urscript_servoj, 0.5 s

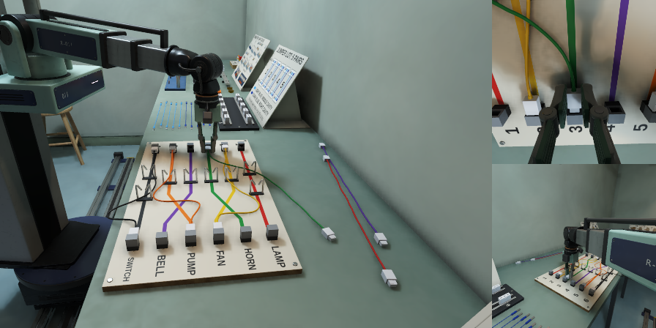R joints 18 85 75 75 0 -85 -120, 627 -192 41, 0 0 -100, -98 -20 0, 16. Torso joints 606. Camera 760 -1053 415, -2 90 -44, 100 4 4
servoj([0.3191, 1.4920, 0.075, 0.075, -0.0039, -1.4885, -2.0875])
rq_move(213)
set_torso([0.606])

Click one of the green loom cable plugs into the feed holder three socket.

servoj([0.2914, 1.4920, 0.070, 0.070, 0.0015, -1.4913, -2.0591])
rq_move(255)
